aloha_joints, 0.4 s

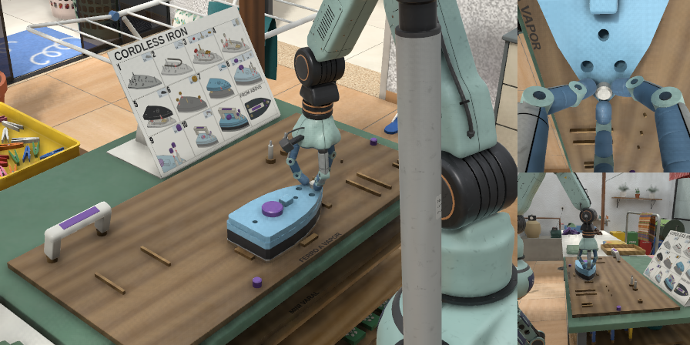R joints 18 16 125 4 31 10, 355 -123 89, 1 0 -100, 85 -53 1, 20, tips 0 -18 146, 16 9 146, -15 9 146. Torso joints 281. Base. Camera -476 990 912, 57 -65 -50, -75 -66 0
[0.321, 0.284, 2.183, 0.078, 0.544, 0.172, 0.14, 0.000, -0.018, 0.146, 0.016, 0.009, 0.146, -0.015, 0.009, 0.146, 0.281, 0.000, 0.000, 0.000]

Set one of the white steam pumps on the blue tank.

[0.321, 0.276, 2.182, 0.077, 0.554, 0.173, 0.18, 0.000, -0.020, 0.146, 0.018, 0.010, 0.146, -0.017, 0.010, 0.146, 0.281, 0.000, 0.000, 0.000]
